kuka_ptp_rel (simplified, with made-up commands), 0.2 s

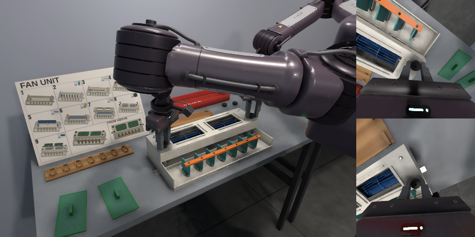R joints 111 32 -120 118 -65 7 -153, 398 -115 100, 0 0 -100, -56 -83 0, 26. L joints 107 53 -118 103 -73 6 155, 470 273 101, 0 0 -100, -28 96 0, 25. Torso joints 704. Base. Camera -39 653 569, 65 -56 -51, -65 -76 1

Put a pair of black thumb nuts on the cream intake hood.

R: PTP_REL {A1 -1.75, A2 0.72, A3 1.97, A4 -0.32, A5 -1.81, A6 -0.77, A7 16.63}
R: GRIP(0.0)
L: PTP_REL {A1 1.24, A2 -0.50, A3 -1.77, A4 0.05, A5 0.96, A6 0.79, A7 -16.92}
L: GRIP(0.0)
